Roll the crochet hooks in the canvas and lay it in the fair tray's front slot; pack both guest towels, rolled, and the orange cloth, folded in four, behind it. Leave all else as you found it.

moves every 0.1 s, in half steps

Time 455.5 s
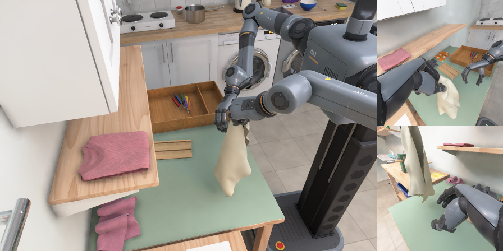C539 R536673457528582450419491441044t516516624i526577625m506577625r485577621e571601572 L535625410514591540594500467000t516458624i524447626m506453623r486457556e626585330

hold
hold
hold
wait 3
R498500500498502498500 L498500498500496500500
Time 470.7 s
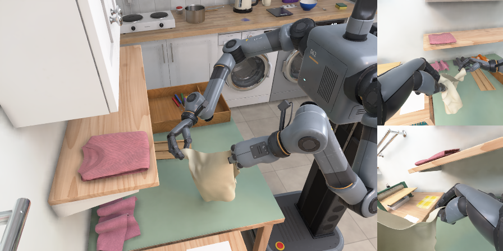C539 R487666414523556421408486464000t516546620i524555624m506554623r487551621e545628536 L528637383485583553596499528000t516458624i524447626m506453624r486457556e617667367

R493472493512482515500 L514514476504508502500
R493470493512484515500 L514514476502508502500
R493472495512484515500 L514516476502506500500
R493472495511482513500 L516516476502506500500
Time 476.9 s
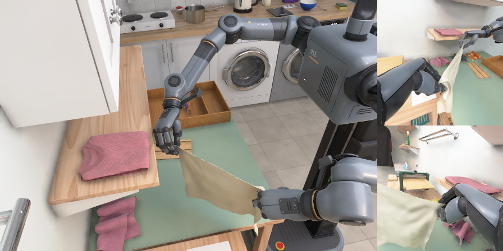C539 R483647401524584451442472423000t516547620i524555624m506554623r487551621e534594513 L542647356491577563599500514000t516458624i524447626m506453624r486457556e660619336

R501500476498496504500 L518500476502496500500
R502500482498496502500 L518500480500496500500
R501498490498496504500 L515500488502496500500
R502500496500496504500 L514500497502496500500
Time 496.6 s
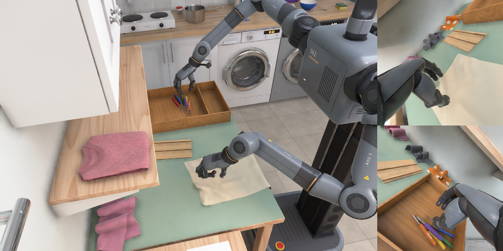C539 R486681543501600500405501470029t516524624i526569625m506569624r485570621e577583573 L514698417501600505599500483053t517487623i527417625m506417625r487460567e612662360

R498528536500512502500i500499500m500499500r500499500 L529462435506520497500t500493499i500503499m500504499r500500499e537454432
R500528534500512500500 L533462432508520497500t500497500i500504500m500504500r500499500e539448432
R497528528500510500500 L533464430508518497500t500497500i500505500m500505500
R499528524500510500500 L531466432506518497500t500499500i500501500m500501500
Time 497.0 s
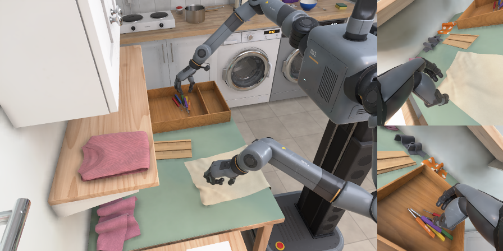C539 R486688551501600500402501478027t517525624i525568625m506568624r485569621e576586574 L521690403503599509595500469045t517483623i526421625m506421625r487459567e621651346

R498526518500510500500t500501500 L528470439506518497500t500493500i500503500m500503500r500500498
R499526512500508500500 L525474447506518497500t500499500i500503500m500503500r500501500
R501528506500506500500 L523476453504518498500t500495500i500504500m500504500r500500499
R501526506 L522480458502518498500t500502500i500501500m500501500r500500501
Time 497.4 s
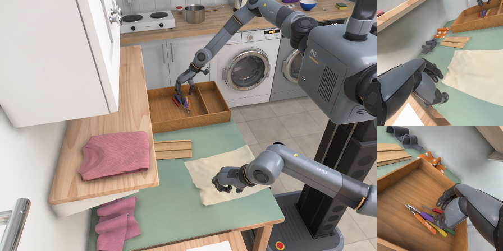C539 R486694553501600500401501484026t517525624i525568625m506568624r485569621e574589573 L527684391506599512590500456038t517480623i526425625m506425625r487460566e628640338

R500526504 L520482460502516498500
R498526504 L518482462504516498500
R500524504 L517484466504516498500
R500520502 L515486470502514498500
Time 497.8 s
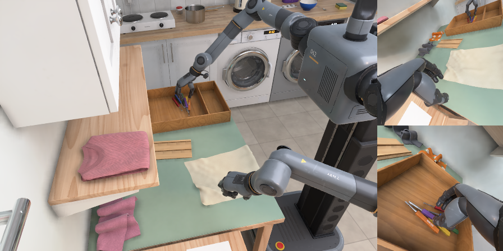C539 R485699554501600500401501484026t517525624i525568625m506568624r485569621e574594573 L531680382509599513584500445040t517481623i526425625m506425624r487460567e631632334

R500518500 L513488474500512498500
R500514500 L510492479500512498500
R502512502 L508496483502508498500
R500508500 L505496489502506500500
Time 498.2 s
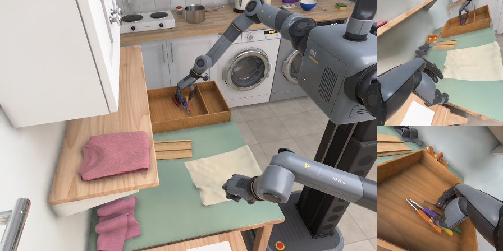C539 R485703555501600500401501484026t517525624i525568625m506568624r485569621e573596574 L533678378511599513579500439040t517481623i526425625m506425625r487460567e633630333

R500506500 L503498494500504500500
L502498496
hold
hold
R500502500
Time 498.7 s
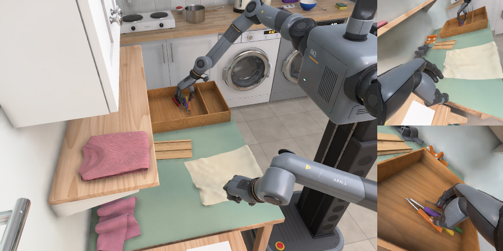C539 R485703555501600500401501484026t517525624i525568625m506568624r485569621e573597574 L534678377511599513578500437040t517481623i526425625m506425625r487460567e633629333

R500506500500500502500
R500512500
R500516500
R500516500
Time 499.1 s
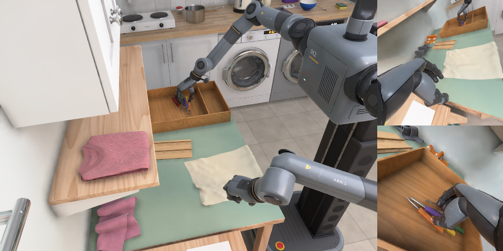C539 R485706555500600500401500484026t517525624i525568625m506568624r485569621e573600574 L534678377511599513578500437040t517481623i526425625m506425625r487460567e633629333

R500516500
R500512500500502502500
R500508500
hold
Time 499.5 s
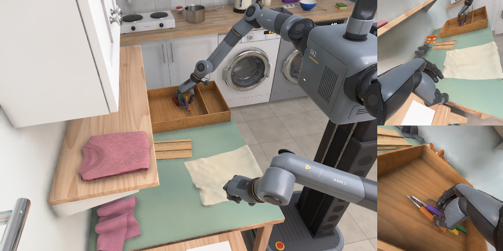C539 R485709555499600500401499485026t517525624i525568625m506568624r485569621e573602574 L534678377511599513578500437040t517481623i526425625m506425625r487460567e633629333

hold
hold
Rt500501500i500499500r500497500
Rt501505499i500497499m500499500
Rt500502500i500497500m500498500r500498500
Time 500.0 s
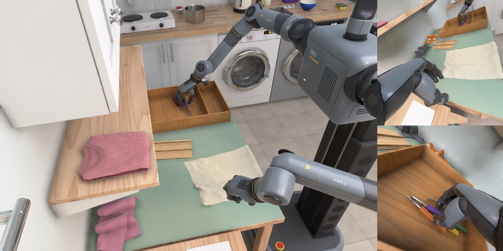C539 R485709555499600500401499485023t517528623i525566624m506568624r486566621e573602574 L534678377511599513578500437040t517481623i526425625m506425625r487460567e633629333

Rt500502500m500499500r500499500
Rt500504499i500497499m500499499
Rt500501500i500499500m500499500
Rt500503499i500498499m500499500r500497500
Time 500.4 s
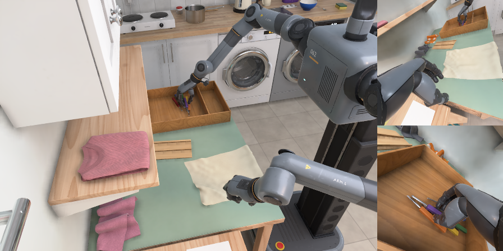C539 R485709555499600500401499485019t517530623i525564624m506566624r486566621e573602574 L534678377511599513578500437040t517481623i526425625m506425625r487460567e633629333

Rt500500501i500499501m500496501
Rt500501500i500499500m500501500
Rt500499500m500499500
Rt500501500i500499500m500499500
Rt500505499i500497499m500497499
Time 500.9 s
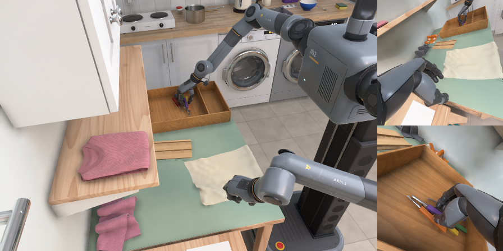C539 R485709555499600500401499485016t517531623i525563624m506565624r486563621e573602574 L534678377511599513578500437040t517481623i526425625m506425625r487460567e633629333

Rt500499500i500501500m500501500
Rt500502500i500499500m500499500
Rt501505499i500497500m500498500r500498500
Rt501507498i500496499
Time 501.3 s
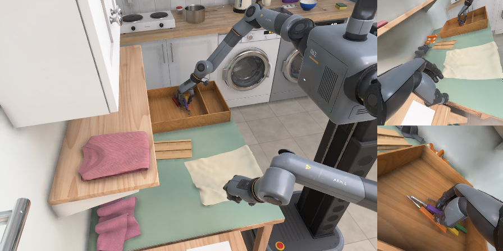C539 R485709555499600500401499485012t517533623i525562624m506563624r486563621e573602574 L534678377511599513578500437040t517481623i526425625m506425625r487460567e633629333

Rt500506498i500496499m500498499r500495500
Ri500496499
Rm500498500r500499500
Rr500499500
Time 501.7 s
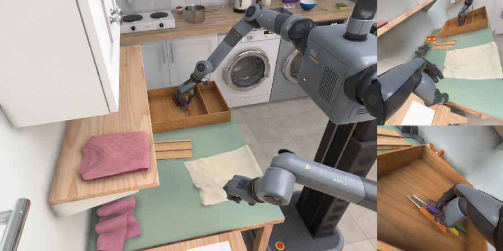C539 R485709555499600500401499485010t517534622i525561624m506562624r486560621e573602574 L534678377511599513578500437040t517481623i526425625m506425625r487460567e633629333

Rt500506499i500496499
Rr500498499
Ri500495499
Rt500507498m500498499
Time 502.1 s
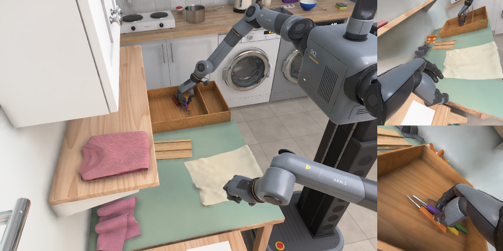C539 R485709555499600500401499485010t517534623i525560625m506561624r486559621e573602574 L534678377511599513578500437040t517481623i526425625m506425625r487460567e633629333

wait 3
Ri500495498r500501500
hold
hold
R500496500
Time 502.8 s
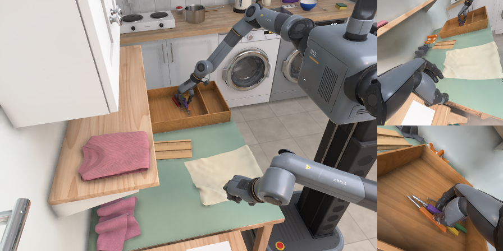C539 R485709555499600500401499485010t517534623i525560624m506561624r486560621e573602574 L534678377511599513578500437040t517481623i526425625m506425625r487460567e633629333

R500490500
R498484500
R500480498500498498500
R500478498
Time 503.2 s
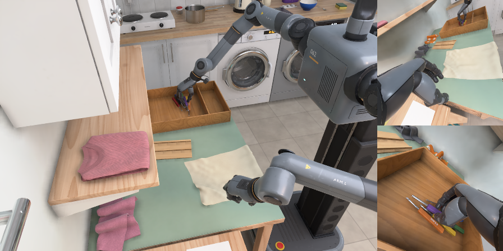C539 R485705555500600500401500485010t517534623i525560624m506561624r486560621e573599574 L534678377511599513578499437040t517481623i526425625m506425625r487460567e633629333

R500478500
R500482502
R500488500
R500494500
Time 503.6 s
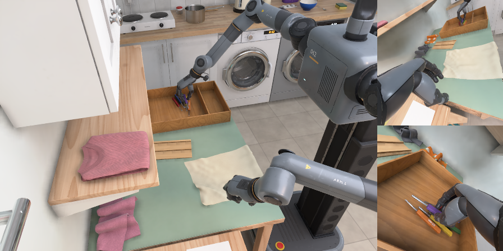C539 R485702555500600500401500484010t517534623i525560624m506561624r486560621e573596574 L534678377511599513578500437040t517481623i526425625m506425625r487460567e633629333

hold
hold
hold
Rt502508498m500498500
hold
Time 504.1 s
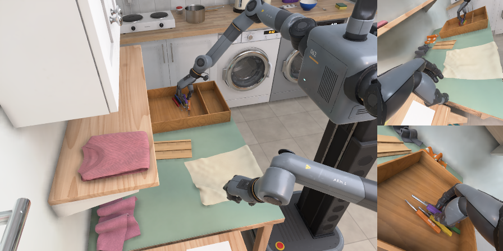C539 R485702555500600500401500485010t517534623i525560624m506561624r486560621e573596574 L534678377511599513578500437040t517481623i526425625m506425625r487460567e633629333

R500498498
Re498488496
hold
hold
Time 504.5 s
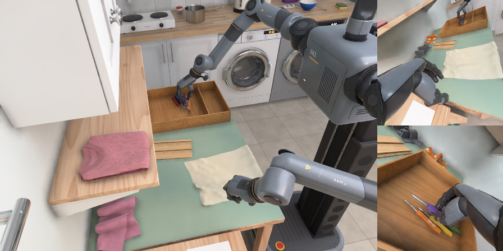C539 R485701554500600500401500485010t517534623i525560624m506561625r486560621e573595573 L534678377511599513578500437040t517481623i526425625m506425625r487460567e633629333

R500500502502500500500
Re509502505
hold
Re515508508
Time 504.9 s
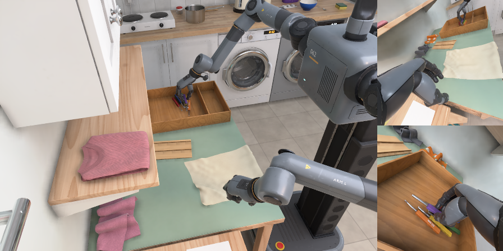C539 R485701555501600500401501484010t517534623i525560624m506561625r486560621e574595574 L534678377511599513578499437040t517481623i526425625m506425625r487460567e633629333

R504494500
R506484497
R504470496
R506464495
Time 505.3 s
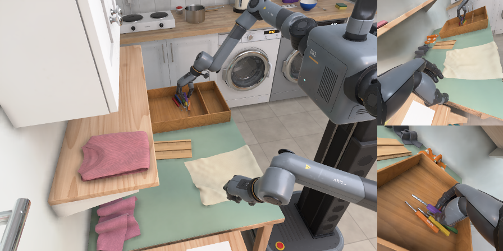C539 R486697554500600500401500484010t517534623i525560624m506561625r486560621e576593575 L534678377511599513578499437040t517481623i526425625m506425625r487460567e633629333

R509456491
R515450488
R524456475500498500500
R534468462500496500500
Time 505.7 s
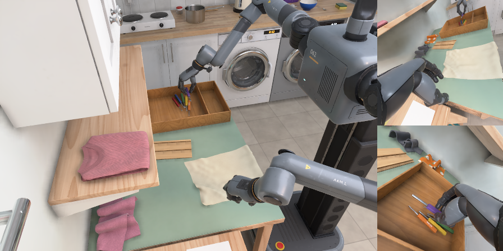C539 R490687550500600500401500484010t517534623i525560624m506561625r486560621e581586575 L534678377511599513578499437040t517481623i526425625m506425625r487460567e633629333

R543482449500494500500
R548494439500494500500
R551500434500494500500
R551500434500492500500
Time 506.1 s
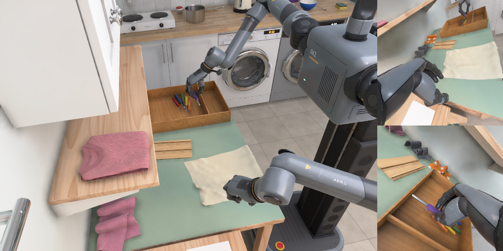C539 R501686537500600501402500479010t517534623i525560624m506561625r486560621e587585577 L534678377511599513578499437040t517481623i526425625m506425625r487460567e633629333

R551502434500492498500
R553502434500492498500
R551500434500492500500
R551500434498494500500
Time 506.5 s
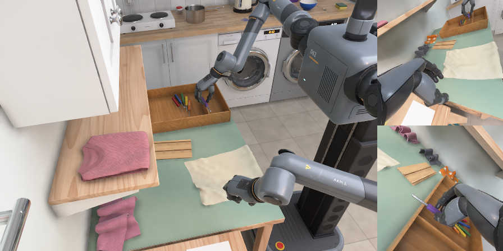C539 R512686522500600501404500473010t517534623i525560624m506561625r486560621e589585578 L534678377511599513578499437040t517481623i526425625m506425625r487460567e633629333

R551500434498494500500
R551502434500492498500
R551502434500492498500
R552502436500494500500
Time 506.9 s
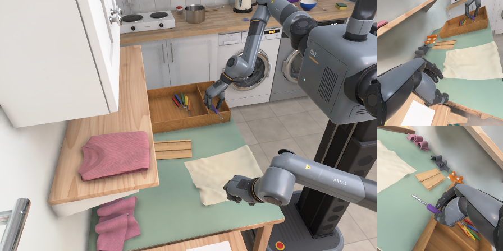C539 R524686508500600501405500469010t517534623i525560624m506561625r486560621e587586578 L534678377511599513578499437040t517481623i526425625m506425625r487460567e633629333

R543500445500494500500e477506494
R532502458498494498500t500507498i500496499m500497498r500499500e475500491
R524502463e468496485
R524504463500496498500e456482478
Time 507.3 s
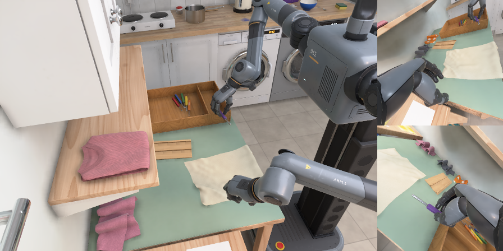C539 R531686498500600500406500465010t517534623i525561624m506561624r486560621e581586576 L534678377511599513578499437040t517481623i526425625m506425625r487460567e633629333

R529510451500498500500e425476459
R532516438e401482438
R531522430e396500426
R533522426500502498500e399508416
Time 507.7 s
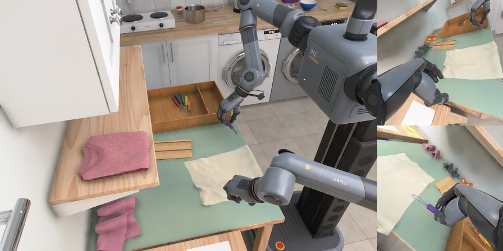C539 R537690484500600500406500465010t517534623i525560624m506561624r486560621e562583564 L534678377511599513578499437040t517481623i526425625m506425625r487460567e633629333

R535522426e408516411
R535522426500502500500e428544425
R535522426e448570443
R535522426500502500500e461584450
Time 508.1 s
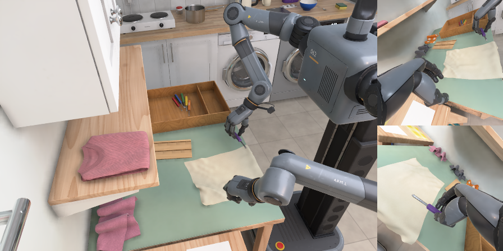C539 R545695468501600501406501467010t517534623i525560624m506561624r486560621e545592548 L534678376511599513578499437040t517481623i526425625m506425625r487460567e633629333

R533522426
R533522428500502500500
R529520433
R526518441498502500500
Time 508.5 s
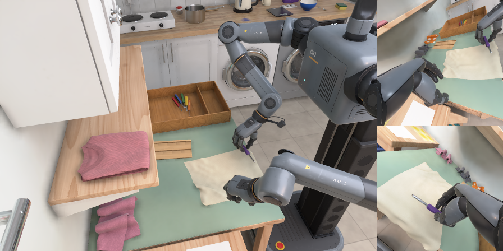C539 R551700453501600501405501468010t517534623i525560624m506561624r486560621e538607533 L534678376511599513578499437040t517481623i526425625m506425625r487460567e633629333

R523514451498502500500e488532443
R518512462
R513510470
R510506479
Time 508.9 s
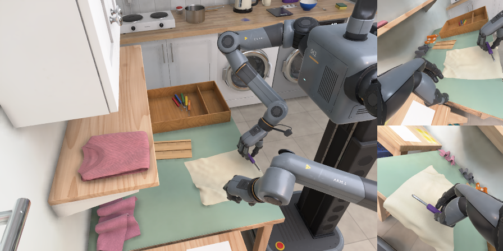C539 R555702445500600501405501469010t517534623i525560624m506561624r486560621e536613522 L534678377511599513578499437040t517481623i526425625m506425625r487460567e633629333

R505502489
hold
hold
R500500502500502500500
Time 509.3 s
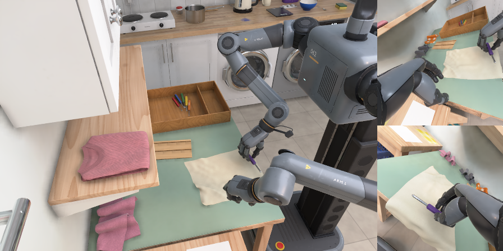C539 R555703444500600500405501469010t517534623i525560624m506561624r486560621e536614521 L534678377511599513578500437040t517481623i526425625m506425625r487460567e633629333

hold
R500502500t501507498m500498500r500499500
R500506500
R500510500
